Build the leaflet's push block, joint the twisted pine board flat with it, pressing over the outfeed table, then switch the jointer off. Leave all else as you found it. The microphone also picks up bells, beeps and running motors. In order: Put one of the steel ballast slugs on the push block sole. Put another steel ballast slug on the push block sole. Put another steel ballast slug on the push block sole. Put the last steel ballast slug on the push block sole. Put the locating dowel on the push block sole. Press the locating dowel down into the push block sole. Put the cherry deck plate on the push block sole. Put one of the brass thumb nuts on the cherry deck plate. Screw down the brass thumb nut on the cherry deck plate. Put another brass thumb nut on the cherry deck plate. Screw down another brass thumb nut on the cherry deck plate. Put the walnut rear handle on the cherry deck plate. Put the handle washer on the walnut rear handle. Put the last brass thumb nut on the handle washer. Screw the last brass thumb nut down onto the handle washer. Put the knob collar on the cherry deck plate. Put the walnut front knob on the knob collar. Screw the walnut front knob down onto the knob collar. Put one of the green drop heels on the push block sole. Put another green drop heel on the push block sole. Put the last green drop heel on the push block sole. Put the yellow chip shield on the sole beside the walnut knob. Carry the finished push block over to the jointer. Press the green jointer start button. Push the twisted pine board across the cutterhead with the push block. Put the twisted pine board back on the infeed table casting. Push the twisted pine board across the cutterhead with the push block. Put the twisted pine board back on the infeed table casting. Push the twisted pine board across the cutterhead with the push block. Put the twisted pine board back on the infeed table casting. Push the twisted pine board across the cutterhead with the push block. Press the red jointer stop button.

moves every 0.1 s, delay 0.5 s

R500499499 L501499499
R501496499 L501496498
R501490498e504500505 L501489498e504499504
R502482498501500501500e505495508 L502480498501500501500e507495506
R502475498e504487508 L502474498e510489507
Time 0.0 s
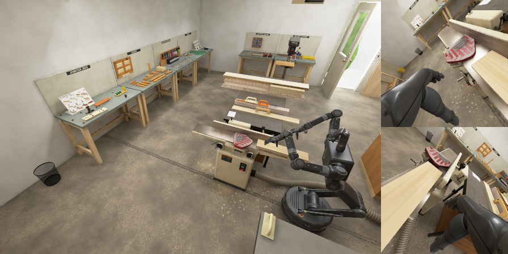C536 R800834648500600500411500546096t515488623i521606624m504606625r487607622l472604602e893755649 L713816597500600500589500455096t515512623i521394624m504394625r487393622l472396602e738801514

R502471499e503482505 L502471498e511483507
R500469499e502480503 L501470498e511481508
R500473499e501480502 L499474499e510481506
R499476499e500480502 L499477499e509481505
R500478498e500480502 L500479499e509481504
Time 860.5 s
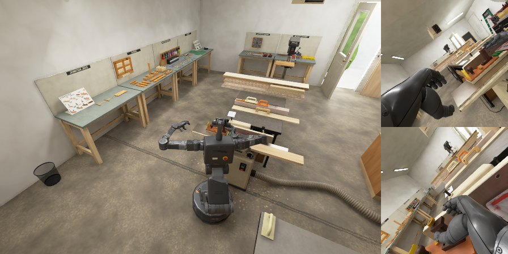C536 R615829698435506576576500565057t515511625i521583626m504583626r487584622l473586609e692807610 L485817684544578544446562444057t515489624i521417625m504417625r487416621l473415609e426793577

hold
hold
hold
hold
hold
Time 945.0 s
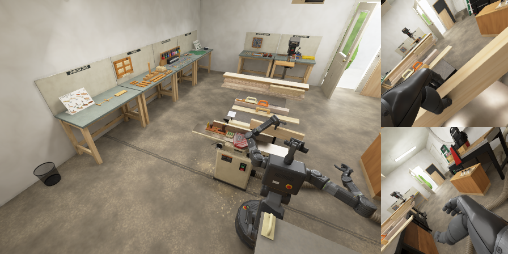C536 R844814521490520598599500510057t515511625i521583626m504583626r488584622l472585609e792787404 L735790637509599510433514427024t515473625i520434626m504435626r487437622l472438609e653793602

hold
hold
hold
L499496499
L501500497500499500500
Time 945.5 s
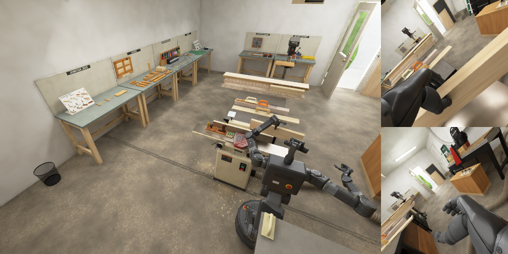C536 R844814521490520598599500510057t515511625i521583626m504583626r488584622l472585609e792787404 L735790637509599510433514427024t515473625i520434626m504435626r487437622l472438609e653793602

L505506495499499501500
L511515491498498502500
L517523488497496502500
L520528486497495502500
L520528486497495502500
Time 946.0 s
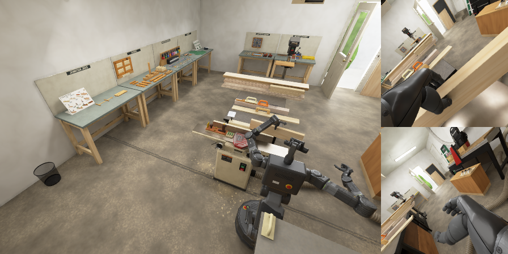C536 R844814521490520598599500510057t515511625i521583626m504583626r488584622l472585609e792787404 L735790637509599510434514427024t515473625i520434626m504435626r487437622l472438609e653793602

L520528486497495503500
L520528486497495503500
L519530486497496503500
L517529488497496502500
L511528491498497501500
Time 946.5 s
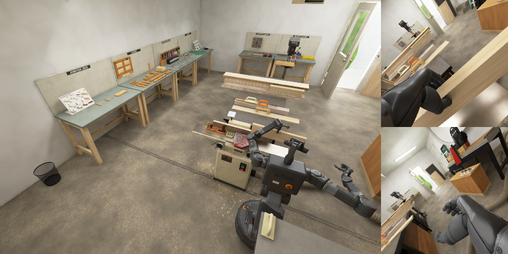C536 R844814521490520598599500510057t515511625i521583626m504583626r488584622l472585609e792787404 L743802633505600506438508422023t515473625i520434626m503435626r487437622l472438609e658797601

L505526495
L501525498499499500500e497513498
L499525499e496513498
L499524499500500500500e496513498
L499523499e496513497
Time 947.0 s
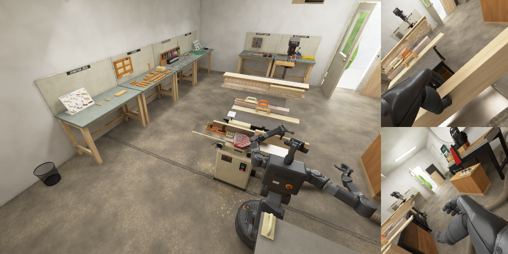C536 R844814521490520598599500510057t515511625i521583626m504583626r488584622l472585609e792787404 L753819626500600501444501417024t515473625i520434626m503435626r487437622l472438609e667804598

L499517499e497510498
L498509499e497506499
L496502496503500499500e495505500
L494502492506499497500e490508499
L492502486511499495500e483513499
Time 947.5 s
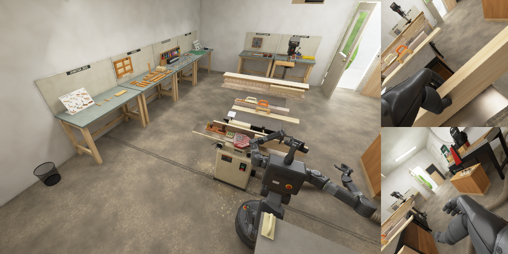C536 R843814521490520597599500510057t515511625i521583626m504583626r488584622l472585609e792787404 L754834625500600500445500417023t515473625i520434626m503435626r487437622l472438609e666812597

L490502482514498493500e480516498
L489504480516498492500e479518497
L489506480516498492500e480518496
L489509480516498491500e481519494
L489511481515498491500l502504499e483521493
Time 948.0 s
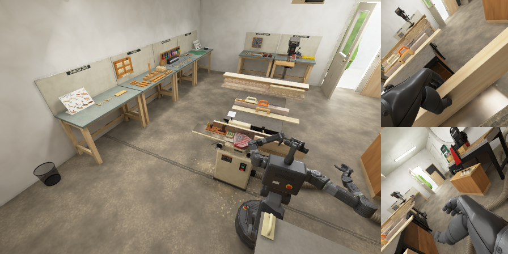C536 R843814521490520598599500510057t515511625i521583626m504583626r488584622l472585609e792787404 L753838623503600507445507417023t515473625i520434626m503435626r487437622l472438609e663817596

L489514482515498491500e485522491
L490516484515498492500e487522490
L491519485515498491500e488522488
L492522487515498491500e489523487
L492524489515498491500e490523486
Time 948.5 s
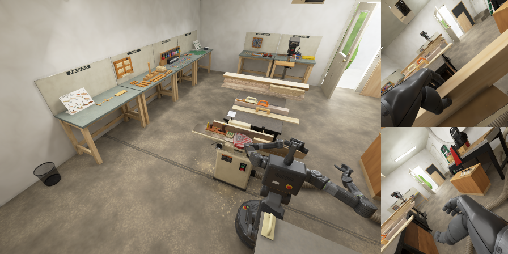C536 R843814521490520598599500510057t515511625i521583626m504583626r488584622l472585609e792787404 L749839615518592535450539422023t514473624i520434626m503435626r487437622l472438609e653824595

L493525491514498492500e491522486
L493526492514498492500l500502500e492522485
L493527493514498491500e494521485
L494527494514498491500e497519485
L495527496514498491500e500517486
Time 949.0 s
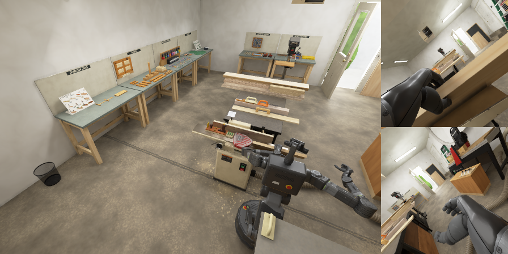C536 R843814520490519598599500510057t515511625i521583626m504583626r488584622l472585609e792787404 L745843606531574560461567437023t514473624i520435625m504435626r487437622l473438609e646834590

L496528498514499492500e503515486
L497529499513499492500t508446468i499529487l500503499e506515487
L498525500509499494500
L499519502505499496500
L499512503501499498500
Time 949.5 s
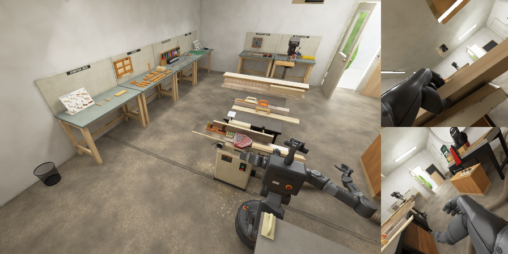C536 R843814520490519598599500510057t515511625i521583626m504583626r488584622l472585609e792787404 L742853601540548578476588459024t513474624i521435625m504435626r487436622l472438609e642845583

hold
hold
hold
Lt509446468i498528488r500509497l499503500
hold
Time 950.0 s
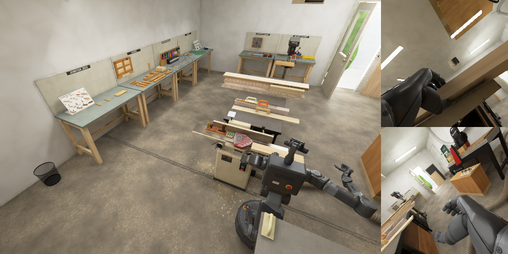C536 R843814520490520598599500510057t515511625i521583626m504583626r488584622l472585609e792787404 L741861600545523587489597480024t513474624i522435625m504435626r487435622l473438609e645851578

hold
Lt510446468i502530487r501508497l499504499
hold
L499503502
hold
